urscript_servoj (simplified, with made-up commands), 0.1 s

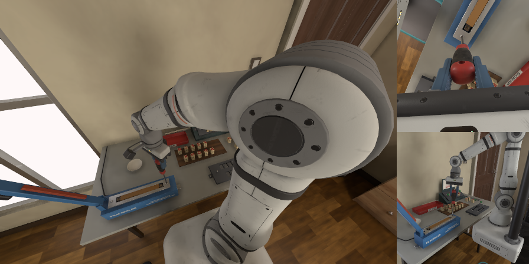R joints -29 -3 128 1 55 -97, 357 168 255, 0 1 -100, 81 59 1, 31. Torso joints 486. Base. Camera 2 122 724, 70 -24 -67, -33 -94 0
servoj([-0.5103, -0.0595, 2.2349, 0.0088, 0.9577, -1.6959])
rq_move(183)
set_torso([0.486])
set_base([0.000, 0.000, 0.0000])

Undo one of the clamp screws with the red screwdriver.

servoj([-0.5141, -0.0602, 2.2388, 0.0069, 0.9521, -2.2325])
rq_move(255)
